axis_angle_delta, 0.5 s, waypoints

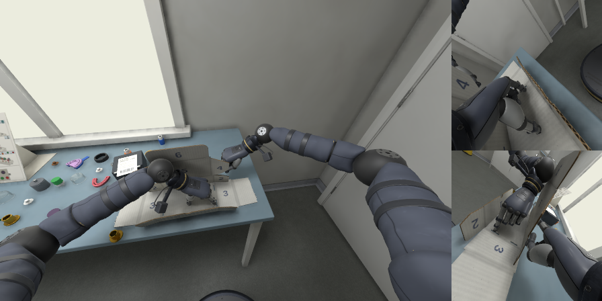R 551 -62 69, -2 18 -98, -4 98 18, 0, tips 30 82 85, 27 147 93, 5 41 64, -10 37 59, -21 38 55. L 455 51 16, 12 1 -99, 7 100 2, 57, tips 15 2 126, 16 -97 126, 6 -43 74, -10 -41 66, -22 -40 59. Base. Camera 131 -9 550, 76 -8 -65, -10 -99 0

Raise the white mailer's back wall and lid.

right position: 1.5 0.0 -0.7; rotation: 0.62 -0.14 0.78 3.3; thumb: 0.0 0.1 0.0; index: 0.8 -1.2 1.3; middle: 0.0 0.0 0.0; ring: 0.0 0.0 0.0; little: 0.0 0.0 0.1
left position: 0.1 0.5 -1.7; rotation: 0.40 0.71 -0.58 1.0; gripper: 4.0; thumb: -0.4 -0.6 0.0; index: 0.2 1.0 0.1; middle: 0.0 0.0 0.0; ring: 0.0 0.0 0.0; little: 0.1 0.0 -0.1
